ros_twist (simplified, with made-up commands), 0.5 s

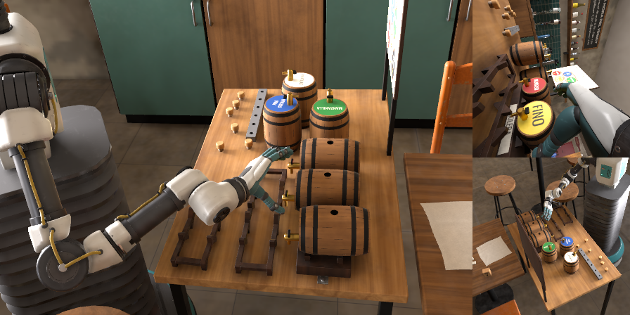R 524 -298 125, 81 -8 -58, 42 77 47, 96, tips 15 -21 118, 21 115 119, 4 115 120, -13 116 116, -28 113 96. Base. Camera 166 -1156 918, 22 77 -60, 93 -35 -10

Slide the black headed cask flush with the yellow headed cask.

twist: {linear: {x: 0.017, y: -0.094, z: 0.111}, angular: {x: 0.09, y: 0.44, z: 0.28}}
gripper: {position: 0.096}
thumb: {thumb_x: 0.000, thumb_y: 0.000, thumb_z: 0.000}
index: {index_x: 0.000, index_y: 0.000, index_z: 0.000}
middle: {middle_x: 0.000, middle_y: 0.000, middle_z: 0.000}
ring: {ring_x: 0.000, ring_y: 0.000, ring_z: 0.000}
little: {little_x: 0.000, little_y: 0.000, little_z: 0.000}
cmd_vel: {linear: {x: 0.000, y: 0.000}, angular: {z: 0.000}}
